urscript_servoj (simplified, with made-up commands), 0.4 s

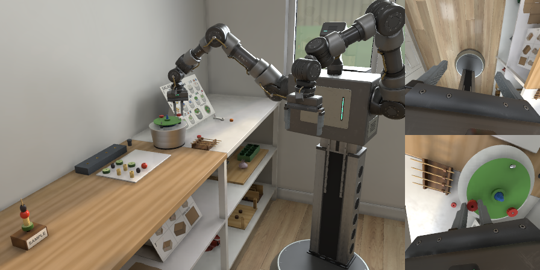R joints -22 140 -66 91 8 44 -111, 252 -754 172, 0 0 -100, 71 -71 0, 24. L joints 154 -1 -138 105 -26 51 -162, 453 56 300, 0 0 -100, 0 -100 0, 110. Torso joints 727. Base. Camera 1612 593 743, -71 -62 -34, -64 76 -4
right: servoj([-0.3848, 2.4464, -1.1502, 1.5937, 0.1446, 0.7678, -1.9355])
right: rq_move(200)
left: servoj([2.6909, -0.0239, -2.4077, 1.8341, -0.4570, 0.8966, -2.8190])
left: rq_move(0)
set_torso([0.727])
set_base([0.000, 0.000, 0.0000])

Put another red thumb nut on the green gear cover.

right: servoj([-0.3920, 2.4396, -1.1438, 1.5982, 0.1433, 0.7546, -1.9345])
right: rq_move(255)
set_base([0.000, 0.000, 0.0001])
